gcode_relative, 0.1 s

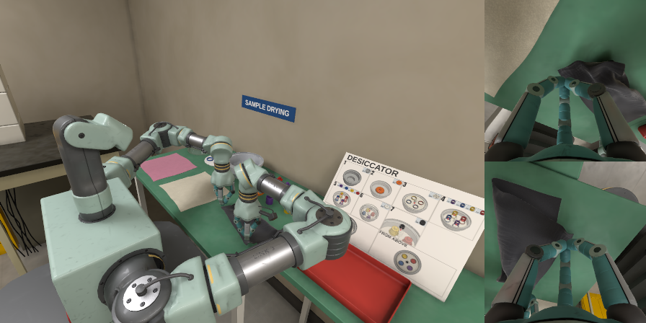R 419 -47 38, 2 -1 -100, -97 23 -2, 0, tips 0 -5 146, 7 5 146, -8 5 146. L 466 155 41, 2 -1 -100, 94 -34 2, 0, tips 0 7 147, 8 -3 148, -5 -5 148. Base. Camera -9 -499 616, 59 68 -44, 76 -65 3

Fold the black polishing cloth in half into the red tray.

T1 G91 G1 X0.0 Y0.0 Z0.0 A0.0 B0.0 C-0.5 S7.4
T1 M100 (thumb) 0.0 -10.4 1.2
T1 M100 (index) 8.5 4.9 1.3
T1 M100 (middle) -7.5 4.3 1.3
T2 G91 G1 X0.1 Y0.1 Z0.4 A0.1 B-0.2 C0.5 S0.0
T2 M100 (thumb) 0.0 9.2 1.7
T2 M100 (index) 8.5 -4.8 1.9
T2 M100 (middle) -8.3 -4.7 1.8
